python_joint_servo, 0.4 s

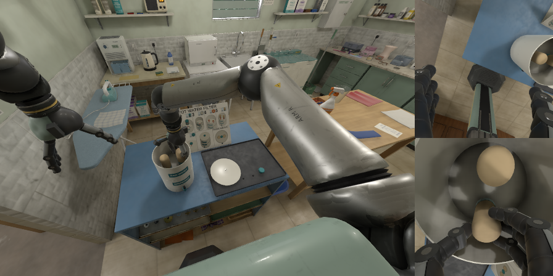R joints 104 4 -116 77 -69 19 141, 576 -6 1085, 0 -1 -100, 92 39 0, 36, tips 0 -24 144, 23 15 143, 0 29 147, -23 19 145. L joints 145 40 -131 111 -75 36 -99, 485 261 1291, 0 1 -100, 35 -94 0, 126, tips 0 76 145, 23 -74 147, 0 -74 147, -23 -74 147. Torso joints 892. Base. Head -16 46. Camera 133 -20 1620, 67 -19 -72, -27 -96 0
right.servo_j([1.823, 0.065, -2.030, 1.347, -1.198, 0.331, 2.459])
right.gripper.move(0.036)
right.move_thumb(0.000, -0.024, 0.144)
right.move_index(0.023, 0.015, 0.143)
right.move_middle(0.000, 0.029, 0.147)
right.move_ring(-0.023, 0.019, 0.145)
left.servo_j([2.534, 0.694, -2.284, 1.939, -1.316, 0.632, -1.722])
left.gripper.move(0.126)
left.move_thumb(0.000, 0.076, 0.145)
left.move_index(0.023, -0.074, 0.147)
left.move_middle(0.000, -0.074, 0.147)
left.move_ring(-0.023, -0.074, 0.147)
torso.move(0.892)
base.move(0.000, 0.000, 0.000)
head.move(-0.276, 0.803)

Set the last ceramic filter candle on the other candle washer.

right.servo_j([1.824, 0.066, -2.028, 1.349, -1.201, 0.330, 2.464])
right.move_thumb(0.000, -0.025, 0.144)
right.move_index(0.023, 0.016, 0.144)
right.move_middle(0.000, 0.030, 0.147)
right.move_ring(-0.023, 0.020, 0.145)
